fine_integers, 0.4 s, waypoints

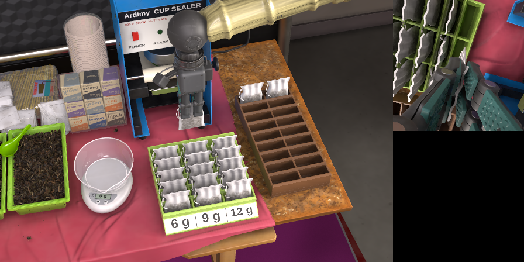R 778 -263 176, 1 0 -100, 66 -75 1, 7. Base. Camera 235 641 1274, 34 -58 -74, -87 -48 -2
77779,-26345,17635,29349,11098,115,718,0,0,0

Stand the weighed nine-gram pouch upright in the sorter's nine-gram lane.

77685,-26384,13028,29353,11096,120,603,1,0,0
